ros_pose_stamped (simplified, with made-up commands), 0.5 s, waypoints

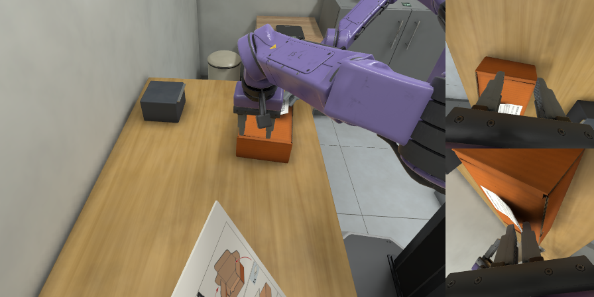R 445 -178 99, 55 63 -54, -71 1 -71, 12. L 523 14 135, 0 -20 -98, 100 -1 0, 50. Base. Camera 514 540 566, 12 -72 -69, -99 -16 0
right_pose: {position: {x: 0.4454, y: -0.1775, z: 0.0986}, orientation: {x: -0.702, y: 0.528, z: -0.036, w: 0.476}}
right_gripper: {position: 0.0123}
left_pose: {position: {x: 0.5227, y: 0.0140, z: 0.1354}, orientation: {x: 0.708, y: 0.699, z: -0.074, w: 0.072}}
left_gripper: {position: 0.0497}
base: {forward: 0.0000, left: 0.0000, turn_left: 0.000}

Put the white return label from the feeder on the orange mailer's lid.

right_pose: {position: {x: 0.4348, y: -0.1887, z: 0.0981}, orientation: {x: -0.706, y: 0.520, z: -0.036, w: 0.479}}
left_pose: {position: {x: 0.5228, y: 0.0135, z: 0.1355}, orientation: {x: 0.710, y: 0.696, z: -0.074, w: 0.071}}
base: {forward: 0.0000, left: 0.0001, turn_left: 0.000}
